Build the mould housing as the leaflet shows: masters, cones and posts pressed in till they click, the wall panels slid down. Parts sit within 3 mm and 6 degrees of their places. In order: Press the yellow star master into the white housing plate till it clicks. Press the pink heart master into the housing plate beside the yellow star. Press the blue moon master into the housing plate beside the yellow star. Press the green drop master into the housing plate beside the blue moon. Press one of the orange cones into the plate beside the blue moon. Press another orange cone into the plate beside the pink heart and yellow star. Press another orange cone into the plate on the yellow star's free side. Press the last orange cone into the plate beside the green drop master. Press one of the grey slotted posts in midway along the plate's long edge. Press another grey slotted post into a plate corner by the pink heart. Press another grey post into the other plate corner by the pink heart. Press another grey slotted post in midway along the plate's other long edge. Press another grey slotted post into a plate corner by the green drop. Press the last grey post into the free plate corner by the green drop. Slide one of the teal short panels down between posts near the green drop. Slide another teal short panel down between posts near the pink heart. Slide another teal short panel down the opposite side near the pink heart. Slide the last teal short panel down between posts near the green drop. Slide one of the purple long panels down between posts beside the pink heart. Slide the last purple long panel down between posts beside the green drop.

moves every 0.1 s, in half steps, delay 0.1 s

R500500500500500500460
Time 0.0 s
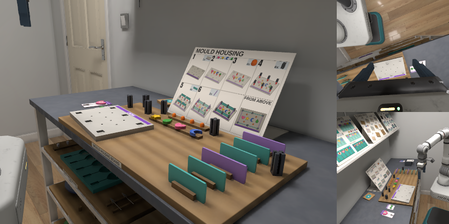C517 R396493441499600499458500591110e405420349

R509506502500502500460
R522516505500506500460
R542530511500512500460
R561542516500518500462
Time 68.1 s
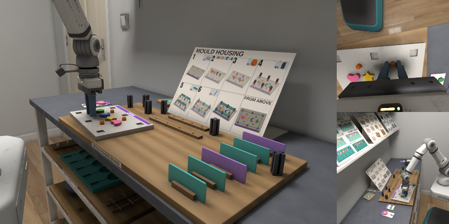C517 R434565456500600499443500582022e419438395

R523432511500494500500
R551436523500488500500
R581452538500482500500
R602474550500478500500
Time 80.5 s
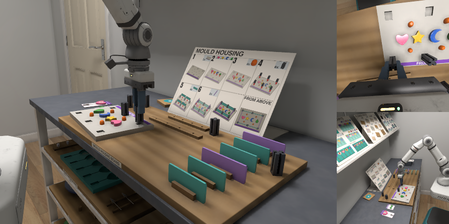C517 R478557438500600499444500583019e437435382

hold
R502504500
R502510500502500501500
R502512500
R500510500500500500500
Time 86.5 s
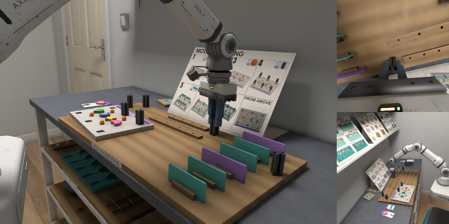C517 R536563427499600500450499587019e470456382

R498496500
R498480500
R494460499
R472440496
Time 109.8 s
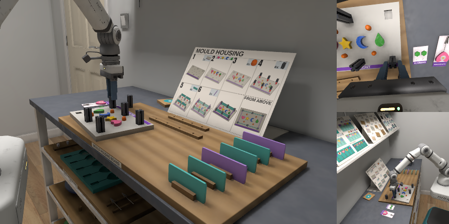C517 R447557484500600500444500583027e425448407

R541470550500524500500
R549492560500530500500
R547504559500530500500
R538510547500524500500
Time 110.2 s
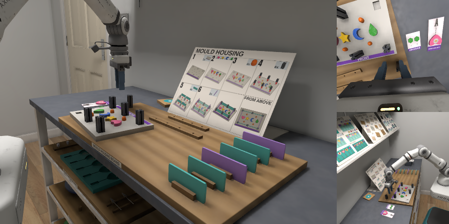C517 R455550493499600499458500591034e429454411

R526518533500516500500
R517524519500510500500
R506522509
R500514502
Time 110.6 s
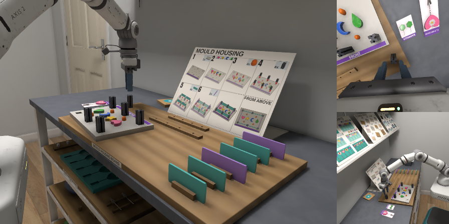C517 R461553500499600499470501596034e433463417

hold
hold
hold
R500512500500500500496
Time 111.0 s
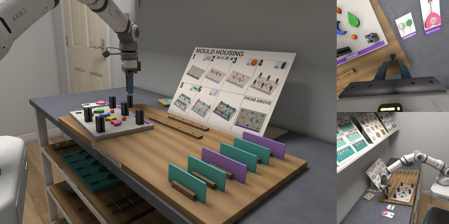C517 R461555501499600499471501596034e433464418

R500522500
R500528500
R500528500
R500522500
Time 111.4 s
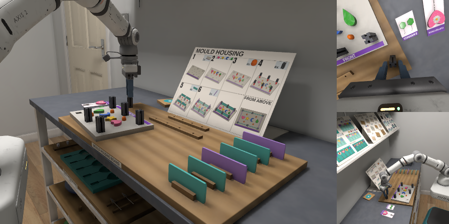C517 R461560501499600499471501596030e433465419

R500516500
R500508500
R500504500500500500470
hold
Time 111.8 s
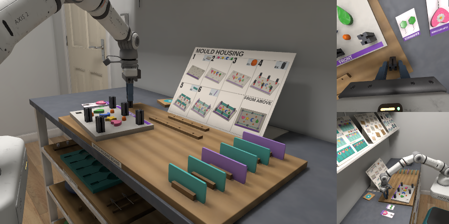C517 R461563501499600499471501596030e433467420

hold
hold
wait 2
R500496500
R500482498
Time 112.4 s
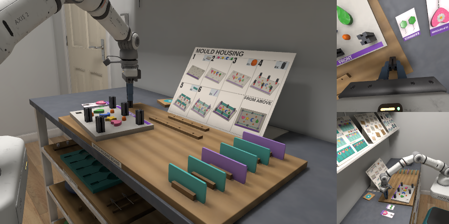C517 R461563501499600499471501596019e433467420

R497464497502498500500
R490440492502494500500
R479426480500492500500
R455430459498488500500
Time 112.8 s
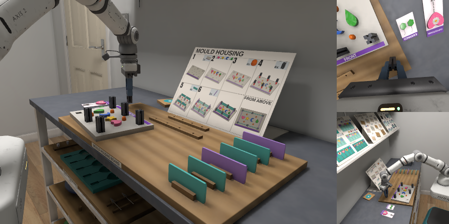C517 R460556500499600500469500595019e432463417

R432444440498484500500
R415468428500482500500
R409490421500482500500
R409500419498482500500
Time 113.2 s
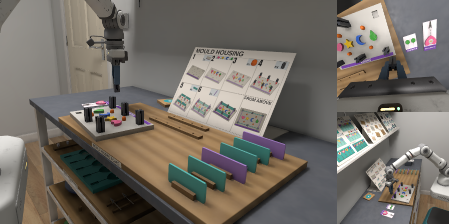C517 R447544489500600500459500591019e424447406

R412500422499482502500
R419504429499484502500
R429512437498488500500
R446528453500492500500
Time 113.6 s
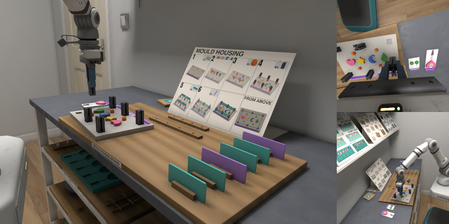C517 R428544472499600500447500585019e415436394

R464540470500494502500
R482546484
R495542495
R500532500
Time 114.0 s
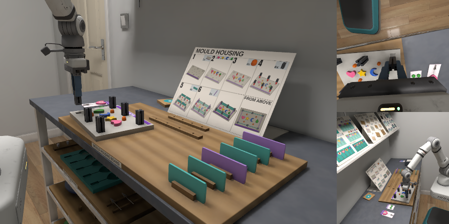C517 R420552465499600499443500583019e412435392

R500520500
R500510500
hold
hold
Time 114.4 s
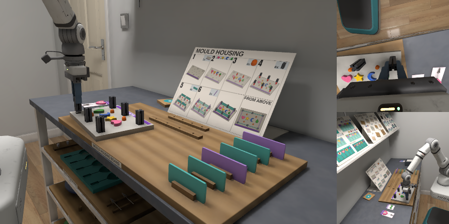C517 R420557465499600499444500583019e412436394

hold
R500504500500500498500
R502512501
R502514501
R500512500
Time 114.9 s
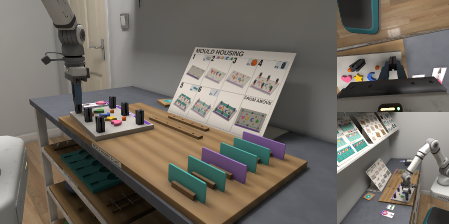C517 R420558465500600499444501583019e412437395

R500512500
R500518500
R500518500
R500522500
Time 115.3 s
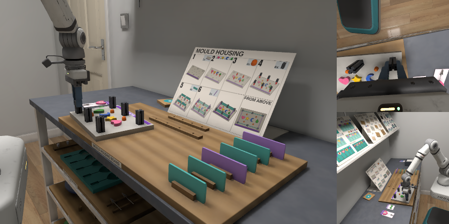C517 R420560465500600499444501583019e412438397

R500524500
hold
R500516500
R500506500
R500504500
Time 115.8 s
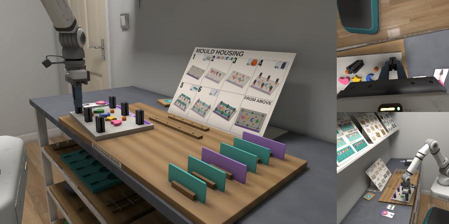C517 R420560465499600499444500583019e412438397

hold
hold
R500500500
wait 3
R500500500500500500510
R500500500500500500508
hold
